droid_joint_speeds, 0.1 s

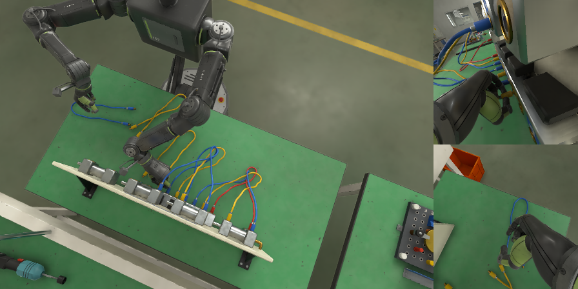R joints 93 50 -85 117 -104 93 -11, 482 -176 1000, 39 52 -76, 1 -83 -56, 15, tips 17 26 107, 17 68 107, 7 43 74, -10 40 66, -22 39 59. L joints 93 9 -121 62 -118 92 -25, 643 199 896, 41 17 -90, 1 -98 -18, 1, tips 18 -35 105, 19 -57 107, 7 -46 62, -11 -44 55, -22 -42 50. Torso joints 400. Base. Camera 653 462 2110, -22 -9 -97, -39 92 0

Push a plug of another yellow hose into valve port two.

[-0.01, -0.01, 0.00, -0.03, 0.00, -0.01, -0.02, 0.85, 0.000, 0.000, 0.000, 0.000, 0.000, 0.000, 0.000, 0.000, 0.000, 0.000, 0.000, 0.000, 0.000, 0.000, 0.000, -0.12, -0.21, -0.01, -0.47, 0.04, 0.04, -0.10, 1.00, 0.000, 0.000, 0.000, 0.000, 0.000, 0.000, 0.000, 0.000, 0.000, 0.000, 0.000, 0.000, 0.000, 0.000, 0.000, 0.000, 0.000, 0.000, 0.00]
